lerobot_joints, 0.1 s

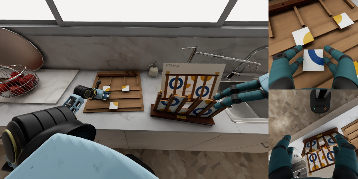R joints -37 136 68 110 -51 94 150, 379 -159 1306, 0 0 -100, 0 100 0, 112, tips 19 -66 131, 19 66 131, -19 66 131, -19 -66 131. L joints -37 28 35 122 43 -60 88, 378 475 968, 61 9 -79, 15 -99 0, 55, tips 18 36 131, 19 -35 131, -19 -36 131, -19 37 131. Torso joints 834. Base. Head 32 49. Camera 118 41 1532, 56 35 -75, 52 -85 0
{"right_j1.pos": -37.4, "right_j2.pos": 135.6, "right_j3.pos": 68.1, "right_j4.pos": 110.1, "right_j5.pos": -50.6, "right_j6.pos": 94.4, "right_j7.pos": 149.9, "right_grip.pos": 100, "right_thumb_x.pos": 18.6, "right_thumb_y.pos": -65.9, "right_thumb_z.pos": 131.2, "right_index_x.pos": 18.6, "right_index_y.pos": 65.7, "right_index_z.pos": 131.2, "right_middle_x.pos": -18.6, "right_middle_y.pos": 65.7, "right_middle_z.pos": 131.2, "right_ring_x.pos": -18.6, "right_ring_y.pos": -65.7, "right_ring_z.pos": 131.2, "left_j1.pos": -37.2, "left_j2.pos": 28.4, "left_j3.pos": 35.1, "left_j4.pos": 121.6, "left_j5.pos": 43.1, "left_j6.pos": -59.6, "left_j7.pos": 87.5, "left_grip.pos": 49, "left_thumb_x.pos": 18.2, "left_thumb_y.pos": 35.5, "left_thumb_z.pos": 131.0, "left_index_x.pos": 18.6, "left_index_y.pos": -35.4, "left_index_z.pos": 131.0, "left_middle_x.pos": -18.6, "left_middle_y.pos": -35.8, "left_middle_z.pos": 131.5, "left_ring_x.pos": -18.6, "left_ring_y.pos": 37.1, "left_ring_z.pos": 131.3, "t1.pos": 834.3, "forward.pos": 0.0, "left.pos": 0.0, "turn_left.pos": 0.0, "pan.pos": 31.5, "tilt.pos": 48.7}

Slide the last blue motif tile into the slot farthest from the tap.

{"right_j1.pos": -37.4, "right_j2.pos": 135.7, "right_j3.pos": 68.1, "right_j4.pos": 110.0, "right_j5.pos": -50.6, "right_j6.pos": 94.4, "right_j7.pos": 149.9, "right_grip.pos": 100, "right_thumb_x.pos": 18.6, "right_thumb_y.pos": -65.8, "right_thumb_z.pos": 131.2, "right_index_x.pos": 18.6, "right_index_y.pos": 65.7, "right_index_z.pos": 131.2, "right_middle_x.pos": -18.6, "right_middle_y.pos": 65.7, "right_middle_z.pos": 131.2, "right_ring_x.pos": -18.6, "right_ring_y.pos": -65.7, "right_ring_z.pos": 131.2, "left_j1.pos": -39.7, "left_j2.pos": 33.4, "left_j3.pos": 36.9, "left_j4.pos": 116.9, "left_j5.pos": 57.3, "left_j6.pos": -57.0, "left_j7.pos": 72.0, "left_grip.pos": 49, "left_thumb_x.pos": 18.2, "left_thumb_y.pos": 35.7, "left_thumb_z.pos": 131.0, "left_index_x.pos": 18.6, "left_index_y.pos": -35.7, "left_index_z.pos": 131.0, "left_middle_x.pos": -18.6, "left_middle_y.pos": -32.6, "left_middle_z.pos": 131.4, "left_ring_x.pos": -18.6, "left_ring_y.pos": 34.0, "left_ring_z.pos": 131.4, "t1.pos": 834.0, "forward.pos": 0.1, "left.pos": 0.3, "turn_left.pos": 0.0, "pan.pos": 31.5, "tilt.pos": 48.7}
